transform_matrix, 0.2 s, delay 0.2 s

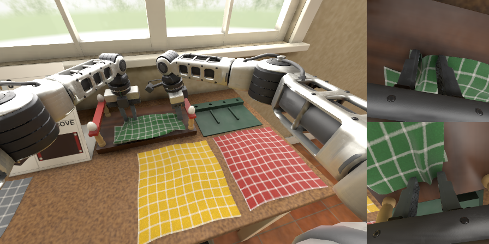R 558 -150 41, -2 -13 -99, 100 -10 -1, 28. L 602 41 40, 1 0 -100, -6 -100 0, 25. Base. Head -18 42. Camera 118 -26 409, 71 -23 -67, -31 -95 0
right matrix: 0.094 0.995 -0.020 0.558 0.987 -0.095 -0.131 -0.150 -0.133 -0.007 -0.991 0.041; gripper: 0.028
left matrix: 0.998 -0.061 0.005 0.602 -0.061 -0.998 -0.001 0.041 0.006 0.001 -1.000 0.040; gripper: 0.025
base: 0.000 0.000 0.000
head: -0.315 0.734

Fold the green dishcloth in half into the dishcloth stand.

right matrix: 0.095 0.995 -0.012 0.558 0.986 -0.095 -0.134 -0.151 -0.135 0.001 -0.991 0.035; gripper: 0.018
left matrix: 0.998 -0.061 0.005 0.602 -0.061 -0.998 -0.001 0.036 0.006 0.001 -1.000 0.035; gripper: 0.015
